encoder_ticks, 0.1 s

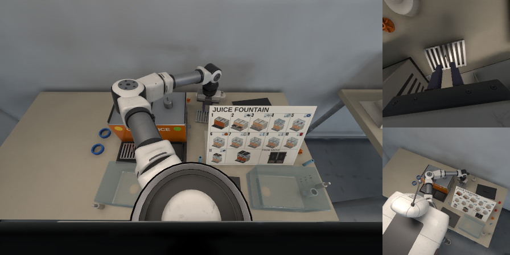R joints -35 85 104 90 91 79 134, 759 -85 76, -8 1 -100, -15 -99 0, 21. Torso joints 668. Base. Head 0 58. Camera 239 0 725, 53 0 -85, 0 -100 0
1644,3019,3234,3071,3088,2947,3568,21,668,0,0,2048,2048,2707

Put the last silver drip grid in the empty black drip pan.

1622,3022,3244,3120,3136,2906,3532,21,667,0,0,2048,2048,2706
